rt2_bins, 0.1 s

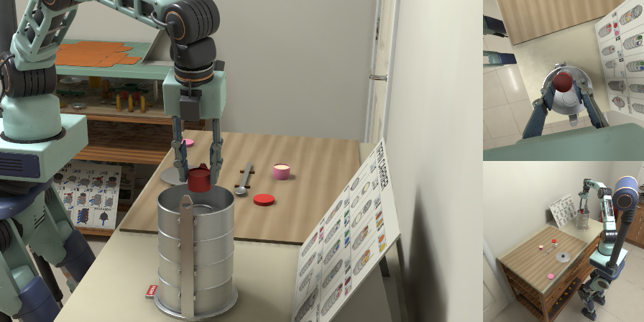R 504 -343 1096, -1 21 -98, 100 2 -1, 42. Base. Camera 748 -1457 1552, -14 92 -36, 99 16 2

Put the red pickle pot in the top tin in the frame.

0 128 128 119 128 128 128 185 128 128 128
